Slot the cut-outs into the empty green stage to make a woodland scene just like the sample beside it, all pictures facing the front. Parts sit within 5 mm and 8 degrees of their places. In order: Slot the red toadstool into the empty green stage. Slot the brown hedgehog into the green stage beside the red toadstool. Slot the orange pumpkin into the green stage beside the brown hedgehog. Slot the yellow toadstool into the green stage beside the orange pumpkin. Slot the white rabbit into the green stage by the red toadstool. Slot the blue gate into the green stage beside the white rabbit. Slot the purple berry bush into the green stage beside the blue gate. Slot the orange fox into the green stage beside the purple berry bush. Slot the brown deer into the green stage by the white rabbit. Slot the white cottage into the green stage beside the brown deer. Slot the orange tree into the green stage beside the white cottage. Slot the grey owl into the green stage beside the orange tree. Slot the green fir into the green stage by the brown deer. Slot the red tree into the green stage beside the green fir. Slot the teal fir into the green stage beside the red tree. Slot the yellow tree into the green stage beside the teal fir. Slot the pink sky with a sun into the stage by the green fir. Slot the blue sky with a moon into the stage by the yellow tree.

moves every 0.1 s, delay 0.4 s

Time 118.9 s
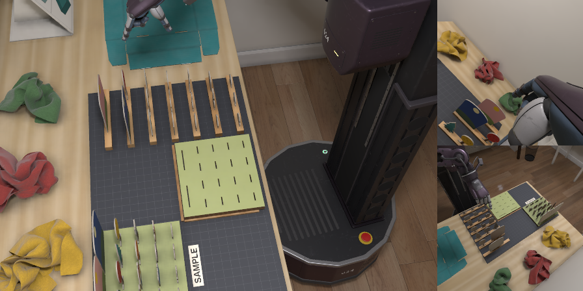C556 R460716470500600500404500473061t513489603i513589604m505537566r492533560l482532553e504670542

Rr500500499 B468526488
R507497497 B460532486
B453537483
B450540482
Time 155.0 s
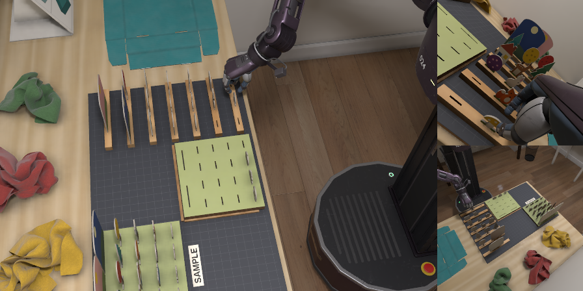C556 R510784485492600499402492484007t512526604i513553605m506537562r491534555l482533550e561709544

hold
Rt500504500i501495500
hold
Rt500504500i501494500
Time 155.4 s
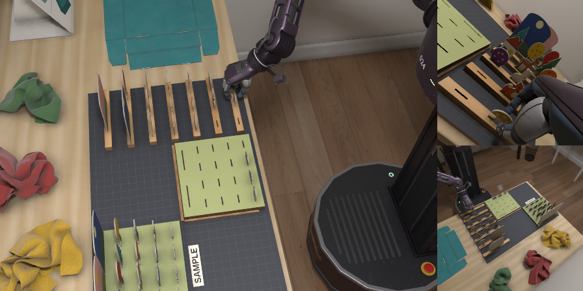C556 R511789485493600499401493484007t512526604i513553605m506537562r491534555l482533550e561712543

Rt500504500i500494500
Rt500504500i500495500
Rt500504500i501495499
R501498499t500504500
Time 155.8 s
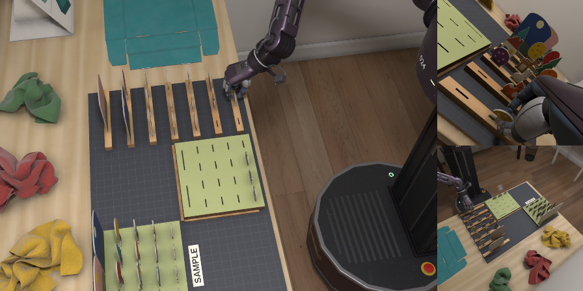C556 R511789485492600499402492484002t513529604i513549606m506537562r491534555l482533550e561713543

R501491499t500501500
R501482499t501504498i501494498m500500499r500500499l501500499
R501476496500502500500m500500497r500500498l501500498
R502477491500503500500e498485497
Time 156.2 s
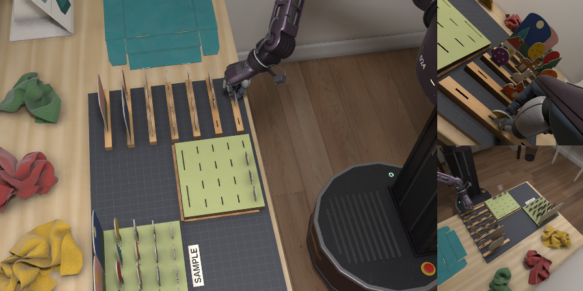C556 R511789485492600499402492484000t513532605i514545606m506537562r491534555l482533550e561713543

R504482479500504500500m500500497r500500498l500500498e491489486
R504487468500504500500m500500497r500501498l500500498e486494477
R506492456500504500500e481498466
R507495450500504500500e480501459
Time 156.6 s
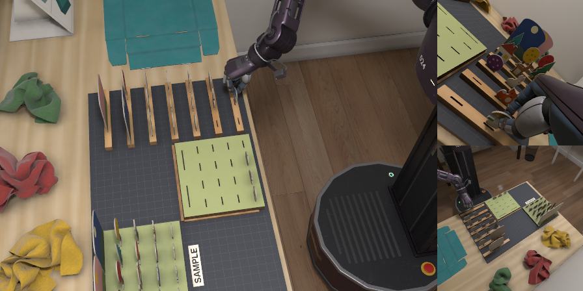C556 R511783485492600499401492486000t513532604i514544605m506537561r492533554l482533549e561710544

R507497447500504500500e480502453
R507498449500504500500
R506501456500503500500
R506508465
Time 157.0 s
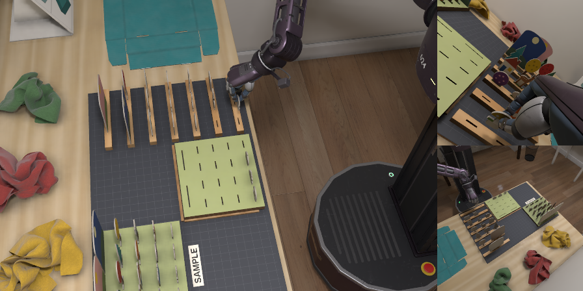C556 R512778472492600499401492491000t513532604i514543605m506537557r492534552l482533547e556707536

R503511479
R502513490
R501510497
hold
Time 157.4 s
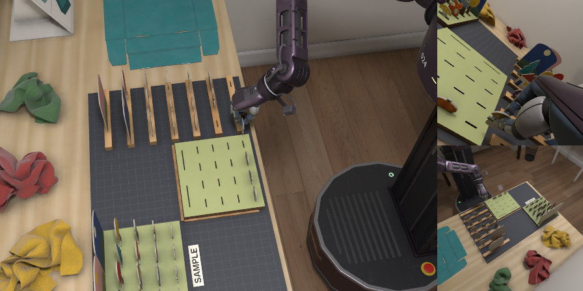C556 R514778454493600500400493496000t513532604i514543605m506537557r492534552l482533547e550708518

hold
hold
hold
R502501500500499500500
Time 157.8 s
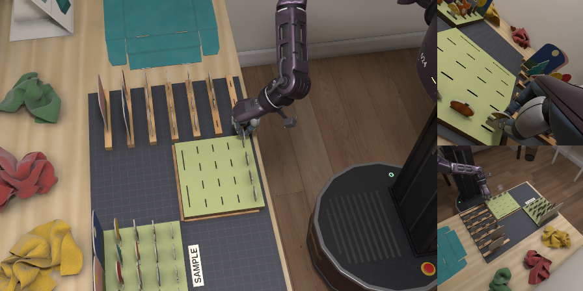C556 R515783450493600500400493496000t513532604i514543605m506537557r492534552l482533547e549712513

R503504501500498501500
R503505501500498501500
R502505500
R501504499
R501505499
R501505499
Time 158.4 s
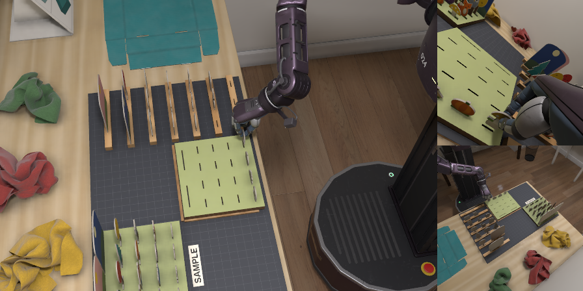C556 R515783450492600500400492495000t513532604i514543605m506537557r492534552l482533547e549713513

R501504500
hold
hold
R501500499
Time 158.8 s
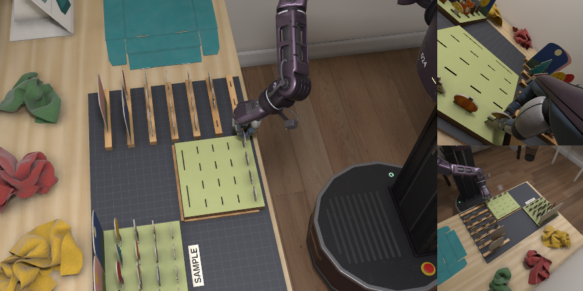C556 R515785450492600500401492494000t513532604i514543605m506537557r492534552l482533547e549714513

hold
hold
hold
R501503499
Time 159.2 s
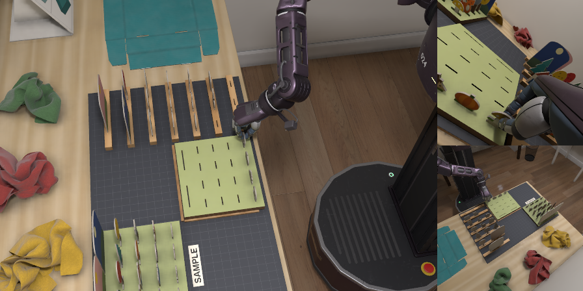C556 R515787450492600500401492494000t513532604i514543605m506537557r492534552l482533547e549715513

R501507499t501504499i500497499r500500499l500501499
R501507499t500501500i500499500l500501500
Rt500499500i500501500r500500501l500499500
Rt500497500i500503500r500500501l500499501
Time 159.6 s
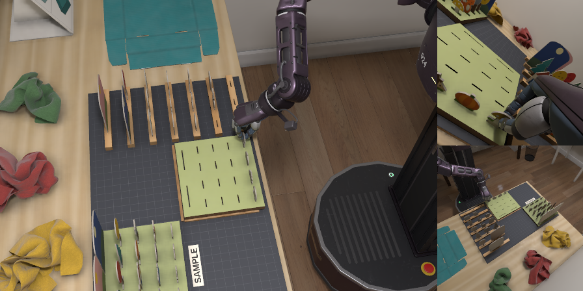C556 R515787450492600500401492494000t513532604i514543605m506537557r492534552l482533547e549715513

Rt500495500i500505500
Rt500493500i499508499m500500502r500500501l500500501
Rt500497500i499507500m500500504r500500502l501500501
Rm500500502l501500501
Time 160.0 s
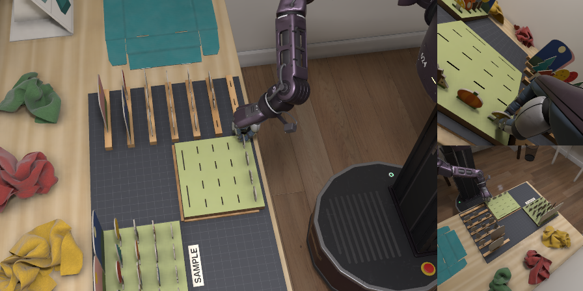C556 R515789450492600500401492494000t513532604i514544606m506537557r492534551l482533547e549717513

Rm500500502r500500502l501500501
R501499499m500500502l500500501
R501497499l500500501
R501489499t500499500r500500501l500500501
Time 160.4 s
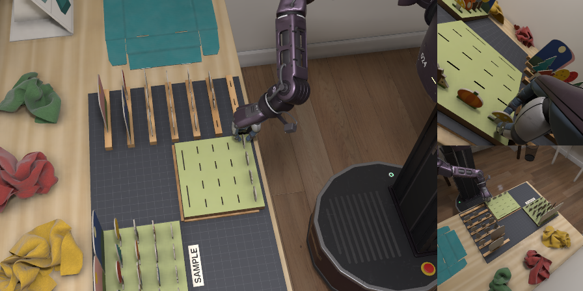C556 R515789450492600500401492494006t513526604i514551605m506537559r492534553l482533548e549717513

R500480500
R496476504500499500500e500482508
R490478510500497500500e502482514
R479482520500496500500e504484521
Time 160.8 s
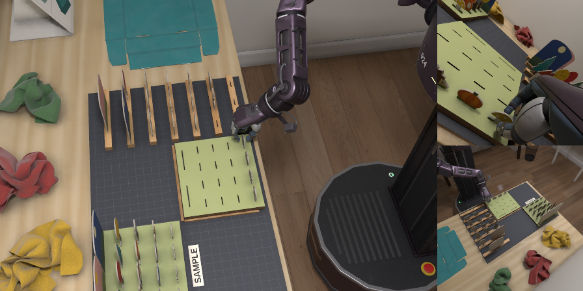C556 R515788450492600500401492494006t513526604i513553605m506537562r492534555l482532549e549717513

R470486529500497500500e505487524
R464491536500497499500e507491524
R461491538500497500500e507491522
R460492538500497500500
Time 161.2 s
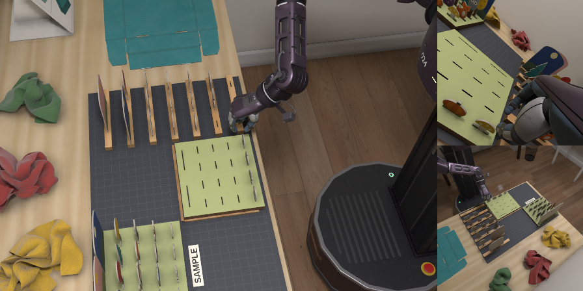C556 R513780453492600499401492491007t513525604i513553605m506537562r492534555l482532550e549711516

R461492537500497500500
R463494536
R468498531501499501500
R476505523
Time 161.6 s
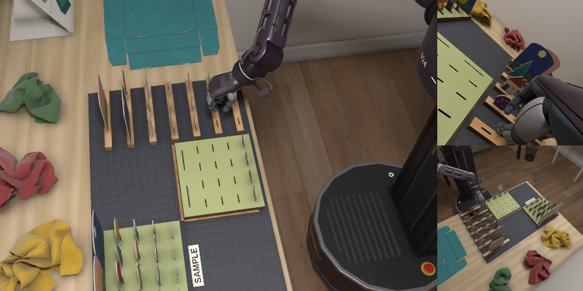C556 R498777466493600499401493487007t513525604i513553605m506537562r492534555l482532550e552707525

R486510513
R494509505
hold
hold
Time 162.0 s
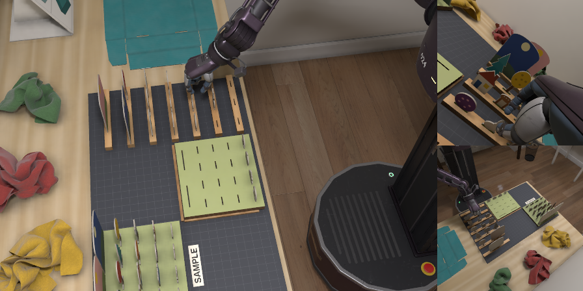C556 R484775480493600499401493485007t513525604i513553605m506537562r492534555l482532550e553706529

hold
hold
R501509500
R501519500
R501524500e499513495
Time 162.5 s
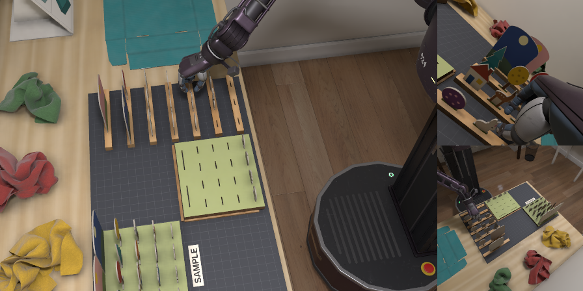C556 R482778482493600499401493485007t513525604i513553605m506537562r492534555l482532550e553709529

R501520499e498511494
R501512499e499506496
hold
hold
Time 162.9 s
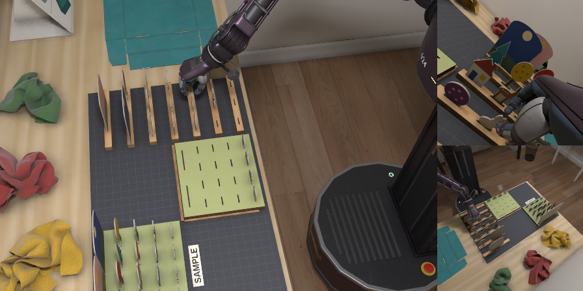C556 R482783482493600500401493485007t513525604i513553605m506537562r492534555l482532550e553711528

Rt500504500i500495500
hold
Ri500494500
Rt500504500i501494500
Ri501494500
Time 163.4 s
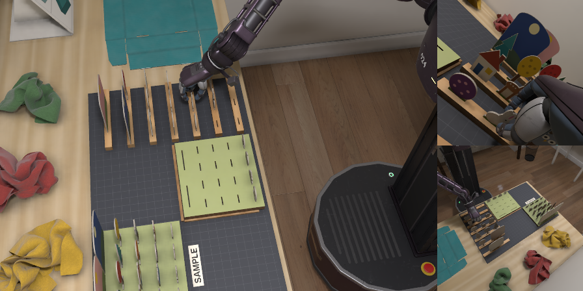C556 R482787482492600499401492485007t513525604i513553605m506537562r492534555l482532550e552713526

Rt500503500i501495499
R501498499t500504500
R501489499t500501500
R502478499t500504498i501494498m500500499r500500499
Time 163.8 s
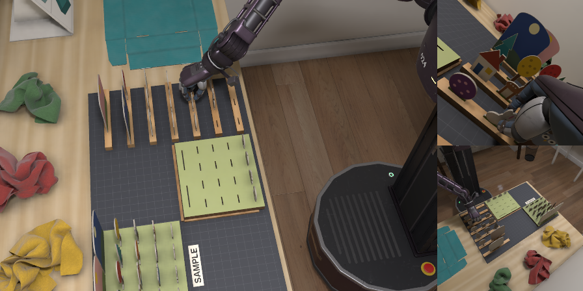C556 R482787482492600499401493485000t513529604i513547606m506537562r492534555l482532550e552714526

R502465499t500503498m500500497r500500498l500501498
R502457497500501500500
R504456491500502500500m500500497r500500498e502473503
R507462483500502500500t501504499i500496499r500500498l500500498e500476497
